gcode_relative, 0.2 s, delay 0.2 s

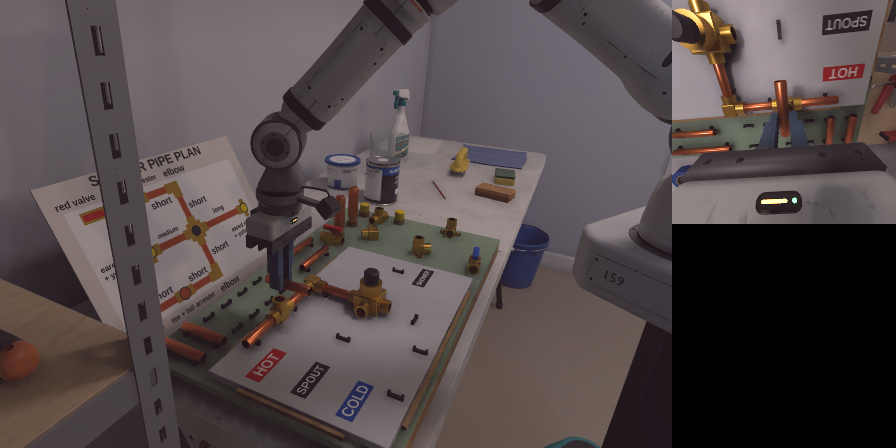R 561 -345 125, 1 -1 -100, 86 52 0, 14. Base. Camera 832 246 509, -49 -77 -40, -85 52 3

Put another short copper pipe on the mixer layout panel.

G91 G1 X-46.6 Y27.7 Z8.5 A-0.2 B-0.4 C0.0 S0.5
